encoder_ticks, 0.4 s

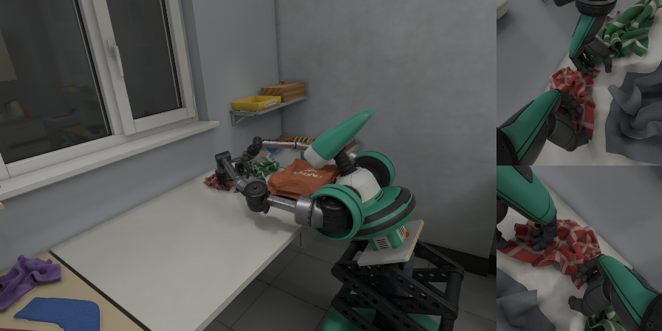R joints 129 19 -91 55 77 -67 33, 804 -98 797, -1 0 -100, 99 10 -1, 36, tips 15 21 124, 21 73 125, 4 72 125, -12 73 122, -28 75 109. L joints 121 13 -71 44 85 -67 -13, 798 41 801, 3 -1 -100, -74 67 -3, 36, tips 15 -22 124, 21 -73 125, 4 -72 125, -12 -73 122, -27 -75 109. Torso joints 23. Base. Camera -232 1096 1442, 60 -72 -35, -79 -61 -9
3513,2268,1018,2673,2929,1289,2422,36,15,21,124,21,73,125,4,72,125,-12,73,122,-28,75,109,3423,2194,1235,2549,3019,1287,1898,36,15,-22,124,21,-73,125,4,-72,125,-12,-73,122,-27,-75,109,23,0,0,2048

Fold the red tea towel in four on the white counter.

3520,2257,1016,2662,2926,1275,2437,37,15,22,124,21,73,126,4,72,125,-12,74,122,-27,76,109,3423,2195,1235,2551,3019,1287,1899,37,15,-21,124,21,-73,125,4,-73,126,-12,-74,122,-27,-75,109,23,0,0,2048
